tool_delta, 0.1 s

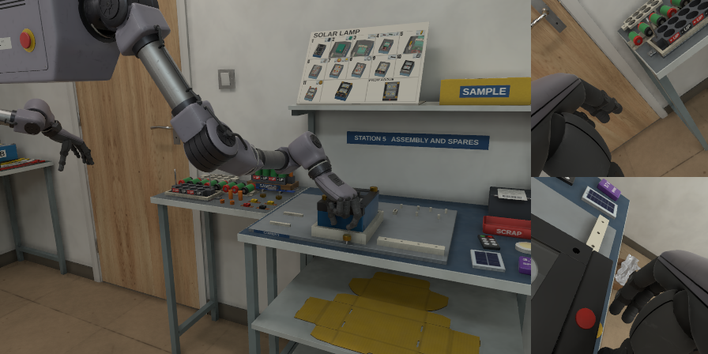R 195 375 1016, 0 100 0, 77 0 -63, 34, tips 15 22 124, 23 71 125, 5 71 125, -11 40 66, -27 38 59. L -690 273 1410, 0 100 0, -48 0 -88, 96, tips 15 12 123, 26 -105 124, 5 -106 125, -16 -106 122, -40 -102 103. Base. Camera 451, -1 23 97, 100 3 0

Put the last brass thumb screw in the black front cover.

R500500501500500500500t500500500i500500500m500499500r500500499l500500500 L501500500500500500500t500500500 B500500500
